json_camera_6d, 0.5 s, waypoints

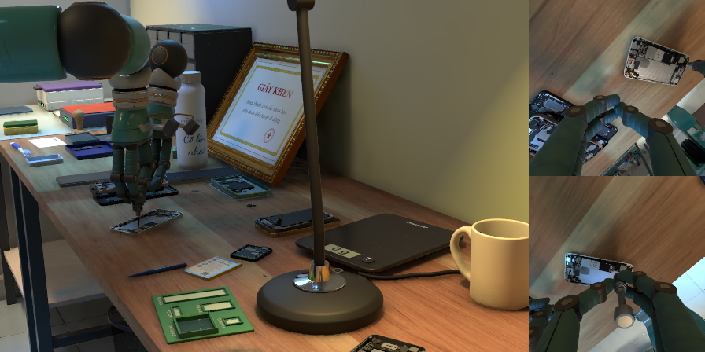R -213 30 1225, 3 97 25, -31 25 -92, 4, tips 0 -11 145, 12 11 146, -12 11 146. L -221 12 1366, -18 98 1, -34 -6 -94, 0, tips 0 4 145, 12 -4 146, -12 -5 146. Base. Camera 391, -2 -97 -25
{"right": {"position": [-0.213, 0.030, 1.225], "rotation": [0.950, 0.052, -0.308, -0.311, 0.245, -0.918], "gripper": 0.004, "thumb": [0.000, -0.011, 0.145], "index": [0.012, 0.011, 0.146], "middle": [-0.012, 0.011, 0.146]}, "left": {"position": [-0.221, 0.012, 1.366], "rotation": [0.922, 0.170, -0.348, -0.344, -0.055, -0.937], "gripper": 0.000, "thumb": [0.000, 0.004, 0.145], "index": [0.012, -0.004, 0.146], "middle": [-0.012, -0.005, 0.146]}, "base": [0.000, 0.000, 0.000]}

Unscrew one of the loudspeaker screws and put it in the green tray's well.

{"right": {"position": [-0.213, 0.028, 1.225], "rotation": [0.950, 0.053, -0.308, -0.312, 0.243, -0.919], "gripper": 0.000, "thumb": [0.000, 0.009, 0.135], "index": [0.012, -0.005, 0.139], "middle": [-0.012, -0.007, 0.137]}, "left": {"position": [-0.221, 0.012, 1.366], "rotation": [0.922, 0.171, -0.348, -0.344, -0.055, -0.937], "gripper": 0.000, "thumb": [0.000, 0.002, 0.144], "index": [0.012, -0.001, 0.145], "middle": [-0.012, -0.004, 0.146]}, "base": [0.000, 0.000, 0.000]}
